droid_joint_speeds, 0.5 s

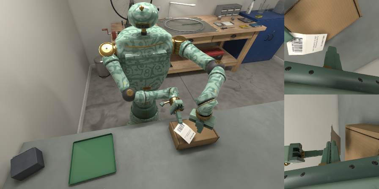R joints 61 -13 -97 78 19 -122 39, 507 124 149, 98 -9 -16, -17 -15 -97, 0. L joints 92 26 -85 70 115 -113 33, 596 191 184, 11 11 -99, 73 66 15, 0. Torso joints 373. Base. Camera 894 -151 824, -69 10 -72, 17 98 -3

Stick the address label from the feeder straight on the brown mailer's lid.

[0.00, 0.00, 0.00, 0.00, 0.00, 0.00, 0.00, 1.00, 0.00, 0.00, 0.00, 0.00, 0.00, 0.00, 0.00, 1.00, 0.000, -0.037, 0.125, -0.201]
